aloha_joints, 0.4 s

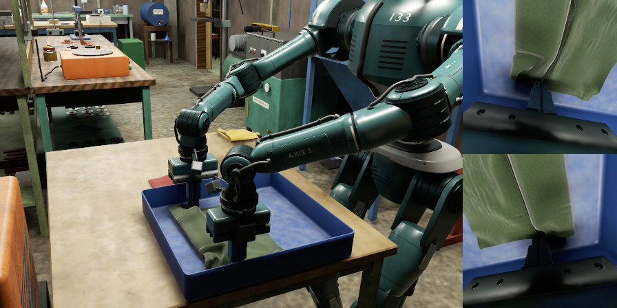R joints 61 14 -73 59 61 -83 -44, 553 -98 19, 1 0 -100, 100 -6 1, 2. L joints 77 21 -104 58 88 -67 -56, 570 164 19, 2 1 -100, -100 8 -2, 2. Torso joints 438. Base. Camera 891 757 518, -43 -83 -37, -89 45 2
[1.340, 0.362, -1.815, 1.006, 1.541, -1.174, -0.975, 0.02, 1.065, 0.242, -1.268, 1.028, 1.058, -1.450, -0.770, 0.02, 0.438, 0.000, 0.000, 0.000]

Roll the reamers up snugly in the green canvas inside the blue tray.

[1.334, 0.341, -1.805, 0.953, 1.540, -1.166, -1.007, 0.03, 1.078, 0.220, -1.269, 0.972, 1.046, -1.431, -0.798, 0.03, 0.438, 0.000, 0.000, 0.000]
